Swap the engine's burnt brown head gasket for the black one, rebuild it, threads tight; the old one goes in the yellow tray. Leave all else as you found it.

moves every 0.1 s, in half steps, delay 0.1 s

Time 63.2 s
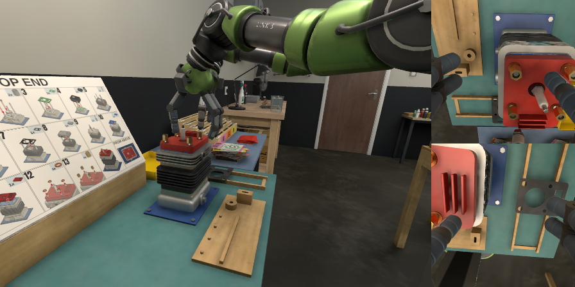C515 R492529424492600504512497599079t500451646i512547647m488547647e578479405 L488527384501600499407501537078t500548646i512453647m488454646e551482307

R503494502499512497500t500511500i500488500m500488500 L488476505499492497500t500488500i500512500m500512500
R503494502499514497500t500511500i500488500m500488500 L484476507498492499500t500488500i500512500m500512500
R503494502498514499500t500512500i500488500m500488500 L479480509498492499500t500488500i500512500m500512500
R505494503498512499500t500512500i500488500m500488500 L476484510497494498500t500487500i500512500m500512500
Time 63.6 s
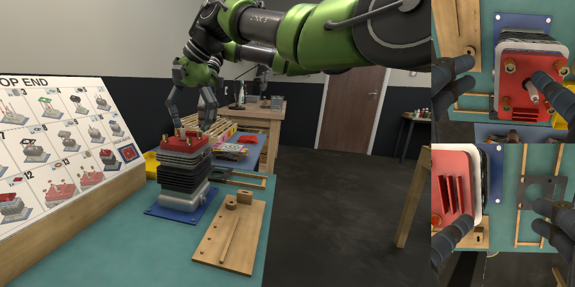C515 R492528425494600504520498598051t500465646i512533647m488533647e578480405 L485523385502600498406503533049t500534646i512468647m488468647e549481310

R505494503498512499500t500513500i500488500m500488500 L472488514497494496500t500487500i500513500m500512500
R504496505499512497500t500510500 L470494513499494497500t500497500i500501500m500501500
R504496505499512497500t500512496i500491497m500491497 L469496515499492497500t500488496i500510497m500509497
R504496505499512497500t500504500i500497500m500497500 L470498513498492499500t500496500i500504500m500504500
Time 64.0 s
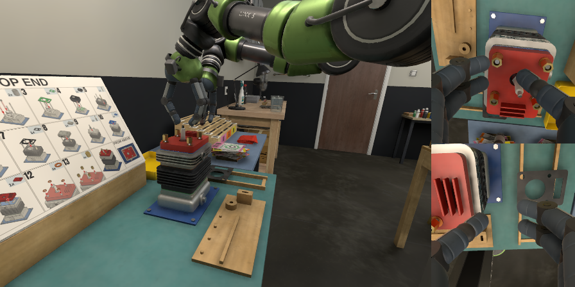C515 R493528426495600503526499596024t500479646i512520647m488520647e579480405 L481521387504600497405505529027t500522646i512478647m488478647e545479315

R503494502499512497500t500510497i500493498m500493498 L470498513498494499500t500496500i500504500
R503494502499514497500t500520491i500484494m500484494 L473498512498494499500i500502501m500502501
R503494502499514497500t500502500i500498500m500498500 L473500512498494499500t500487495i500510497m500509497
R505496503498514499500t500491504i500505503m500505503 L474500510498492499500t500500501i500501500m500501500
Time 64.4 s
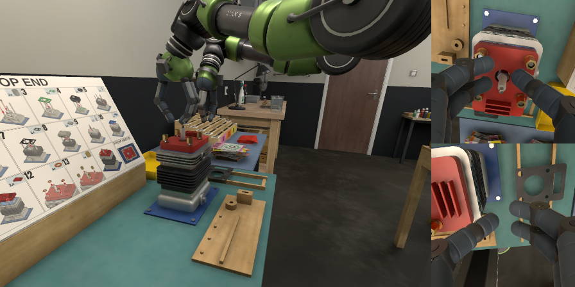C515 R493527426497600503533499594000t500495640i512508643m488508643e579480405 L476521390505600496404506526016t500516645i512484646m488483646e541477320

R505496503498512499500i500508504m500508504 L476502510499492497500m500499501
R504496500498512499500 L477504508497492496500t500507502
R504494500499512497500 L480506507
R504496500499512497500 L482508508498494499500t500501500
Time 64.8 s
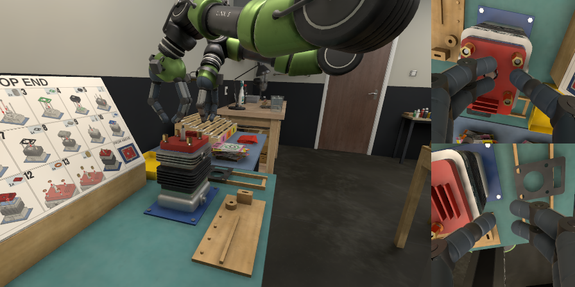C515 R494526427498600502540499592015t500483646i512515647m488515647e580480405 L471522392507600495403508521015t500517645i512485646m488484647e537475323

R503496502499512497500 L487510507498494499500
R503496502498512499500 L490512506499492497500
R503494502498512499500 L492512502499492497500
R503496502498514499500 L495512502499492497500
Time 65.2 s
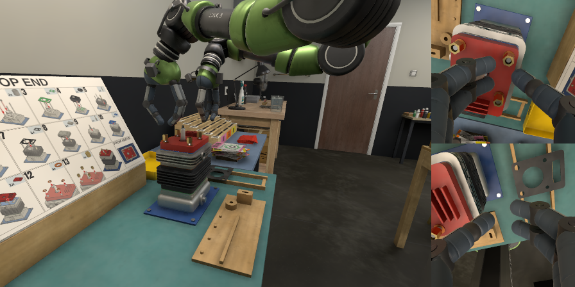C515 R494526428499600501547500589016t500483646i512516647m488516647e580480405 L469524393509599494402510517016t500517646i512484646m488484647e535473326

R502496501498514499500 L498514499498494499500
R502496501498512499500 L498510499498494499500
R503496499500508500500
L501502498
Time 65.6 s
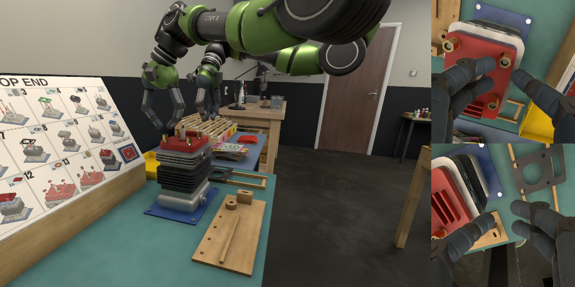C515 R494526428500600500553500585016t500483646i512516647m488516647e581480405 L468526393510599493402511514016t500517646i512484646m488484647e534472327

hold
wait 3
L501500498
R500498496 L499500497
hold
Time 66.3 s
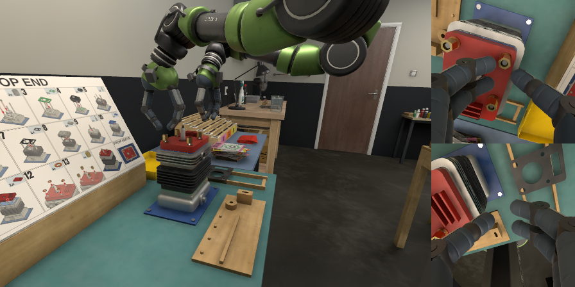C515 R494526428500600500554500584016t500483646i512516647m488516647e581480405 L468527393510599493401511513016t500517646i512484646m488484647e534472327

hold
L501498498
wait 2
L503510499500528500500
L504520500501550498500
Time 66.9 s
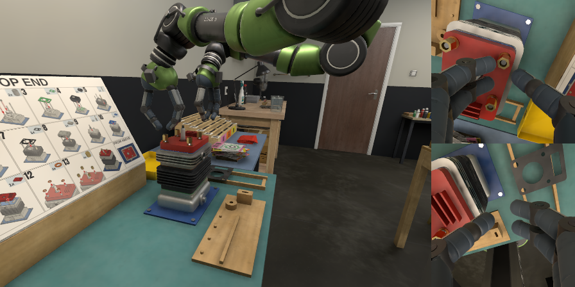C515 R494525428500600500554500584016t500483646i512516647m488516647e581480405 L468527394510599493402511514016t500517646i512484646m488484647e534472327

L505528498501548498500
L504526497
L502520497
L501514498t500496500i500504500m500504500
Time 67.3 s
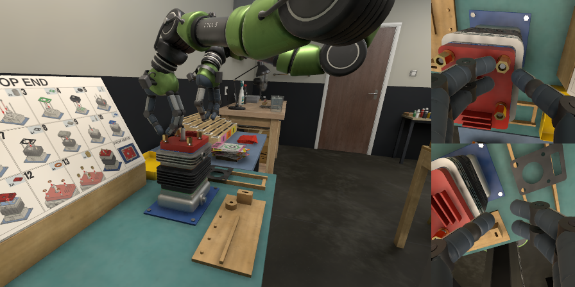C515 R494525428500600500554500584016t500483646i512516647m488516647e581480405 L468531394509599491407512536016t500517646i512484646m488484647e535473325

L501508498t500495500m500505500
Lt500495500i500505500m500505500
L501502498500498500500t500495500i500499500m500505500
L501500498500494500500t500495500i500499500m500505500
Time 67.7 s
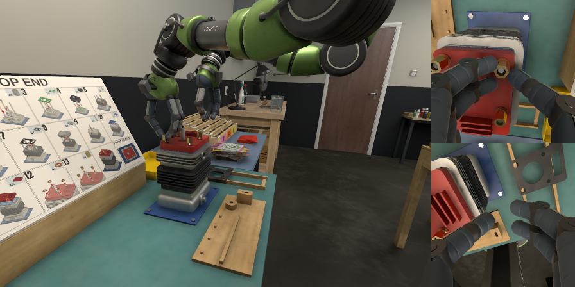C515 R494525428500600500554500584016t500483646i512516647m488516647e581480405 L468532394509599491408512536008t500512646i512486647m488489647e535473325

L499496497500476500500t500500499m500506500
L499496497500456500500t500499499i500503499m500501499
L497494496499440502500t500488494i500512496m500508496
L497494496499432502500t500477488i500519492m500515492
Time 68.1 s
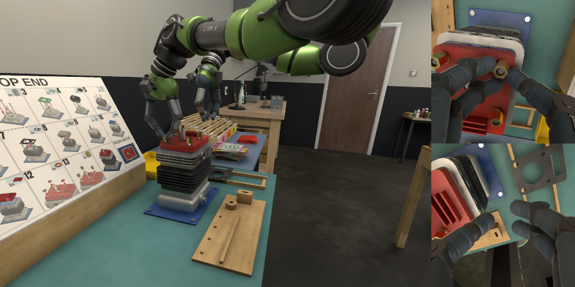C515 R494526428500600500554500584016t500483646i512516647m488516647e581480405 L468532394511599492403512522004t500511645i512485647m488494646e534472327

L498494495499428502500t500471482i500525488m500520488
L498496495500428500500t500474484i500526487m500515491
L498496495500426500500
L501494494500430500500t500476486
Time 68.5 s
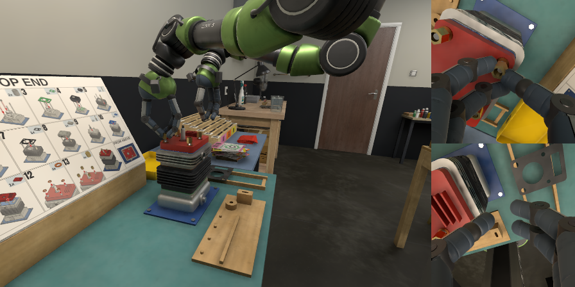C515 R494526428500600500554500584016t500483646i512516647m488516647e581480405 L467532393512599497402512482000t500506643i512485647m488502642e531469330

L500492496500450500500
R500498496501502498500 L502488497
R484500480503508499500 L504478497
R466500458507516499500 L504468493
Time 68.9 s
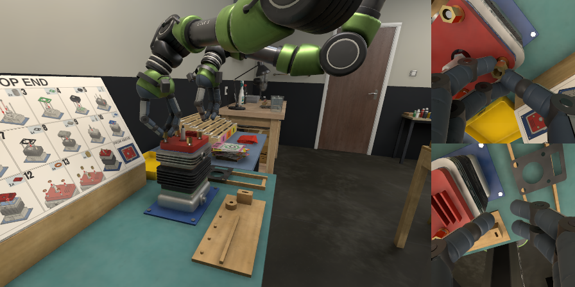C515 R494525428500600500554500584016t500483646i512516647m488516647e581480404 L467531393513599501411512457000t500506643i512485647m488502642e530468332

R445502435510522499500 L509472464
R432502421511526497500 L516484426500502500500t500482491i500524489m500508496
R426502415511526497500 L523500385500512500500t500488494i500519491m500504498
R431502418511526497500 L528510355500524500500t500492497i500515494m500501500
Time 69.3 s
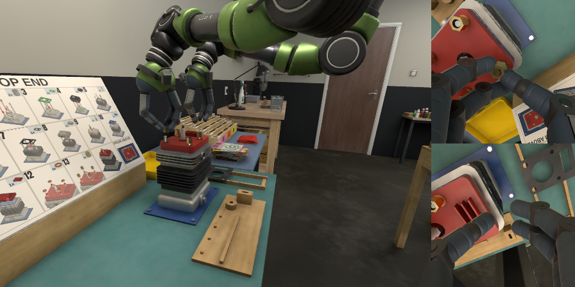C515 R485526418502600505564494577016t500483646i512516647m488516647e576479402 L468527386513599501411512457000t500506643i512485647m488501642e534473325

R440500430510526499500 L533530342500534500500t500489495i500517493m500503499
R453500444510524499500 L534556345500540500500t500485493i500520491m500506497
R471500466507518499500 L529596374499542502500t500482490i500522490m500509495
R487500482 L522630411499542502500t500488494i500518492m500504497
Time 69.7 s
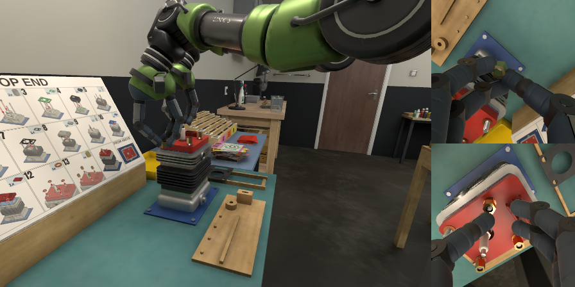C515 R475527407505599511574489566016t500483646i512516647m488516647e570477399 L473533361513599499404512474000t500506644i512485647m488501643e547481305

L514650446499542502500t500492496i500515493m500501499
L510654466500542500500t500489494i500518492m500503498
L508642482500542500500t500485493i500520491m500506497
L507626488500538500500t500482491i500522490m500509496
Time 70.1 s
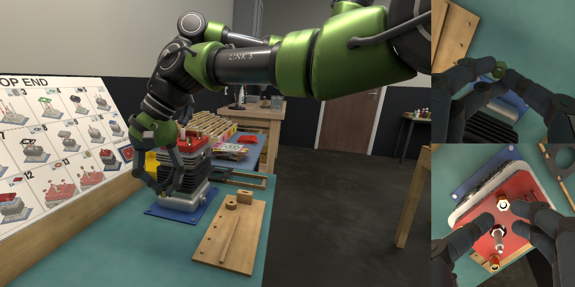C515 R474527406506599512576488564016t500483646i512516647m488516647e569477399 L475557352512599495401512498000t500507644i512485647m488500643e551483301

L504600493502526501500t500480488i500524488m500510494
R503498499 L505576496502514501500t500478487i500527487m500512493
L504546497t500477486i500528486m500512493
L503522499m500512493
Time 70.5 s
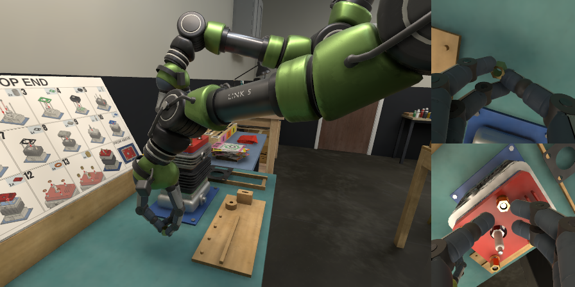C515 R474527406506599512576488564016t500483646i512516647m488516647e570477399 L475574351511599493402512513000t500506643i512485647m488502642e548482303

Lt500482490i500524488m500508495
Lt500488494i500520491m500503498
Lt500493497i500516493m500499500
hold
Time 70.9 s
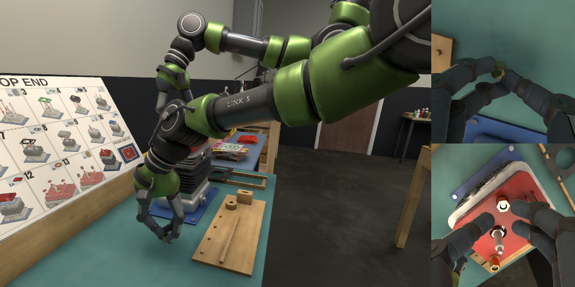C515 R474527406506599512576488564016t500483646i512516647m488516647e570477399 L475576351511599494402512513000t500506644i512485647m488501642e548482303

Lm500501500
hold
R502500501
hold
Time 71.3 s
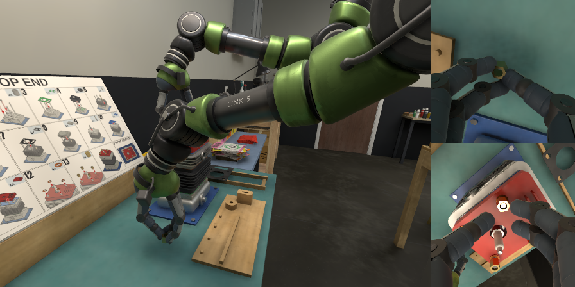C515 R474527406506599512576488564016t500483646i512516647m488516647e570477399 L475576351511599494402512513000t500507644i512485647m488500643e548482303

hold
hold
R504510500 L500512500
R504520500500498500500 L500526500499500502500
R504526500 L500530500
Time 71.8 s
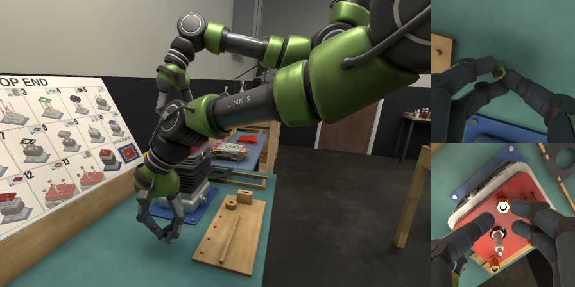C515 R474527406506599512576488564016t500483646i512516647m488516647e570477399 L475576351511599494402512513000t500507644i512485646m488500643e548482303

R502526501 L500526500
R502520501 L500518500
R503514499t500505500i500496500m500496500 L503512499t500493497i500512495
R503508499t500506500i500495500m500495500 Lt500498499i500504499m500501500
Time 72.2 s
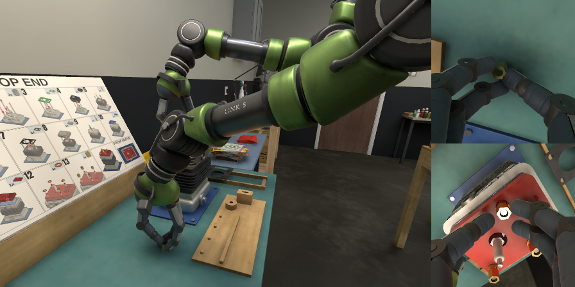C515 R474532407506599512575488565016t500483646i512516647m488516647e570477399 L475581351510599493401511513000t500507644i512485646m488500643e545481305

Rt500506500i500495500m500495500 Lt500501500i500499500m500499500
R501500498499498502500t500506500i500499500m500495500 Lt500502500i500498500m500497500
R503498499499492502500t500501500m500495500 L501498498t500503500i500497500m500496500
R504498500500474500500t500500499m500494500 L500494500t500504500i500497500m500495501
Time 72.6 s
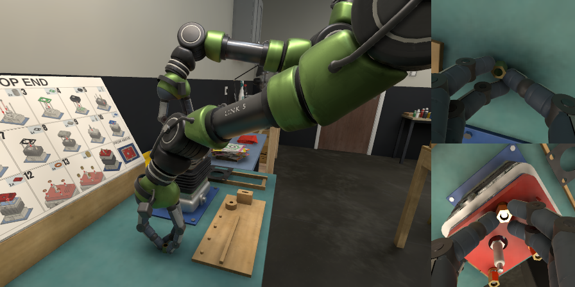C515 R474533406505599511575489565006t500489646i512514647m488510647e570477399 L475582351510599493401511513001t500509644i512483647m488499643e545481305

R506496501500454500500t500507497i500493498m500496498 L500488500t500506500i500497499m500489502
R506494501500438500500t500519491i500485494m500489494 L503476499t500505501i500500499m500489503
R506494501500428500500t500529484i500477489m500482490 L503462499t500504501i500503500m500491502
R508494502500424500500t500529482i500474487m500483490 L503438499m500494502
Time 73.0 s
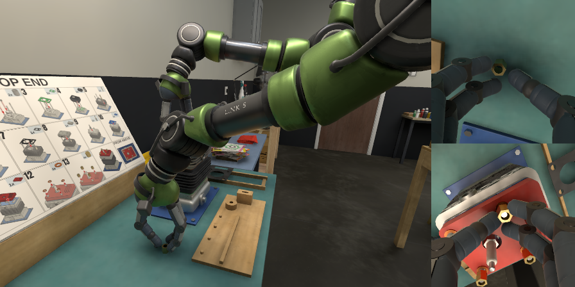C515 R474532407502599512556488582000t500492645i512513647m488501644e568477400 L475580351510599493401511513013t500515645i512481646m488489645e547482304

R508494502500426500500i500473486 L503412502500502500500
R507492504500448500500t500526484i500472486 L503382506500508500500
R505488503500470500500 L506358510500516500500
R503478502i500471485 L507340516500522500500
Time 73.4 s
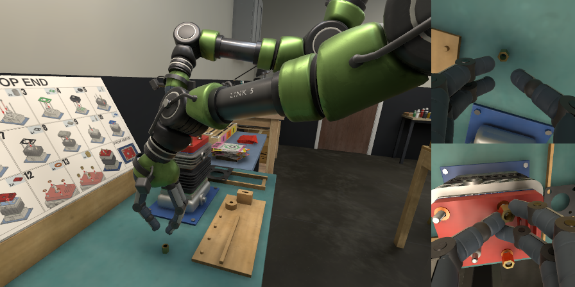C515 R475531407497599512523488597000t500494644i512514647m488497642e566476401 L475565351510599493402511515015t500516645i512484647m488485647e552483299

R508466502 L510334526500526500500
R532458504 L516342553499526497500
R566458505500502500500 L521360581499526497500
R611470511500506500500 L528396610499526497500
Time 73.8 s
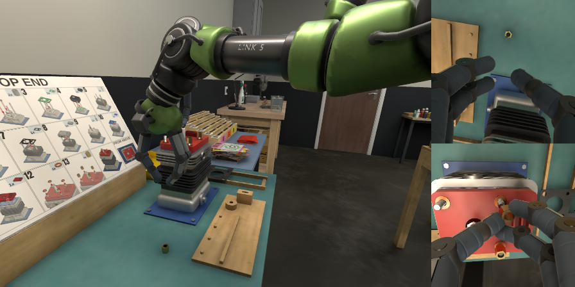C515 R477526407497599513520488597000t500494644i512514647m488497642e569477401 L477539357509599492405511528015t500516645i512484647m488484647e553483300

R647486516500512500500 L535434627500526500500
R673500519498518499500 L536464628500526500500
R682510519499522497500 L534480615500524500500
R676534518501522498500 L528488593500518500500
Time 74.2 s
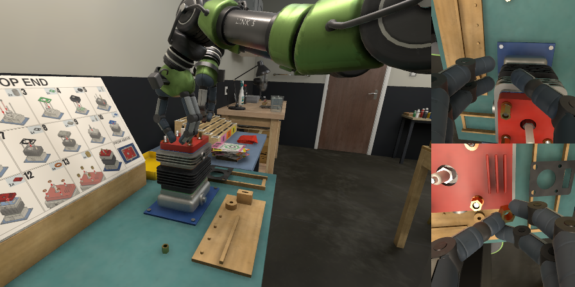C515 R501524410497599512526489596000t500494644i512514647m488497642e593483397 L482528377508599490410511542015t500516645i512484647m488484647e548481310

R661564514501522498500t500524485i500470484 L520492571
R625608510501522498500 L512496544
R588642506500524500500 L504498521
R557662504500524500500
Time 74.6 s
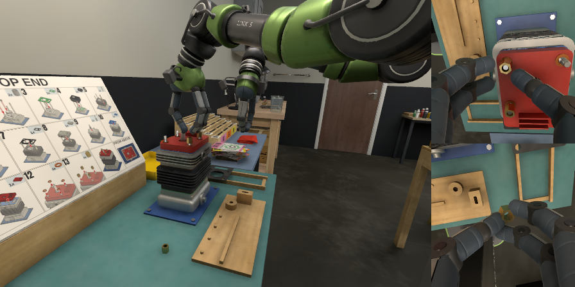C515 R526536413499599512538489592000t500494644i512514647m488497642e614483389 L485527388507599489413511547015t500516645i512484647m488484647e545479315

R538664501500522500500
R527650501503520499500
R519630499502518501500
R512604500502514501500
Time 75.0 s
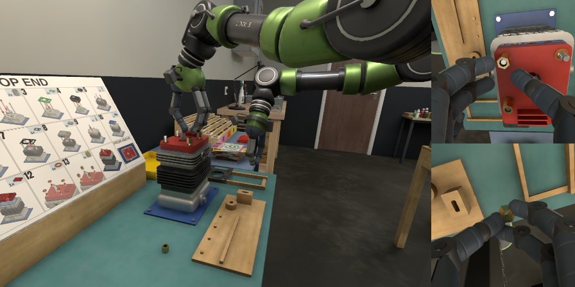C515 R531560413501599512548489587000t500494644i512514647m488497642e616483388 L485527389507599490413511548015t500516645i512484647m488484647e545479315

R508580498
R505548498
R503524499t500524486i500470483
hold
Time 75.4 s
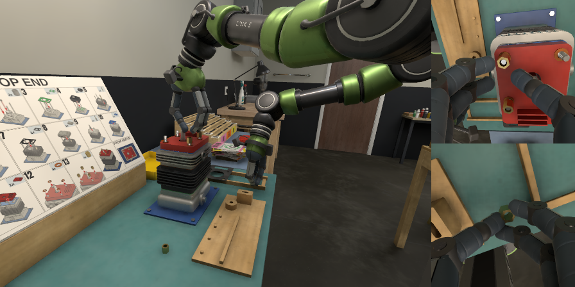C515 R533575413502599512554489584000t500494644i512514647m488497642e614483389 L485527389507599490413511548015t500516645i512484647m488484647e545479315

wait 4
R499498497
hold
Rt500523487i500469483
hold
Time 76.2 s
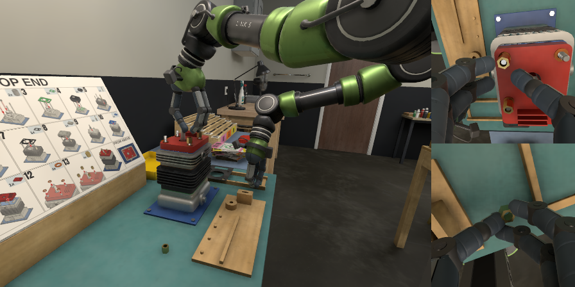C515 R533576413502599512554489584000t500494644i512514647m488497642e614483389 L485527389507599490413511548015t500516645i512484647m488484647e545479315

hold
L503510499
R502500497 L501520498
R502512497 L501528498
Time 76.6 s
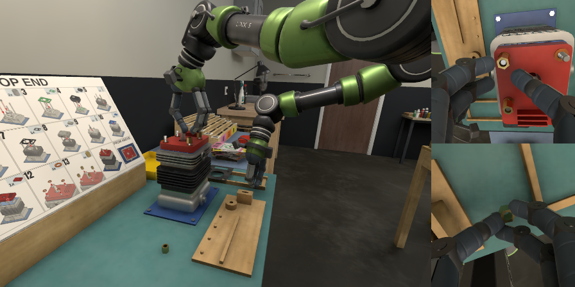C515 R533576413502599512554489584000t500493644i512514647m488497642e614483389 L485528389507599490413511548015t500516645i512484647m488484647e545479315

R502526497 L502526497
R501530498 L502522497
R501526498 L501514498t500496500i500504500m500504500
R501518498 L501510498i500505500m500505500
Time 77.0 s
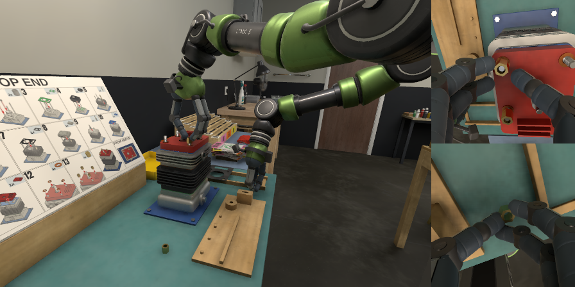C515 R533580413502599512554489584000t500493644i512514647m488497642e612483390 L485532389507599490413511548014t500516645i512484647m488485647e546479315

R501512498t500518491i500475487m500492495 L501504498502498501500t500495500i500505500m500505500
Rt500506498i500491497m500497499 Lt500495500i500501500m500505500
Rt500499500i500501500m500501500 L501498498500494500500t500495500m500505500
Rt500498499i500502500m500502500 L501496498500476500500t500501500i500500499m500505500
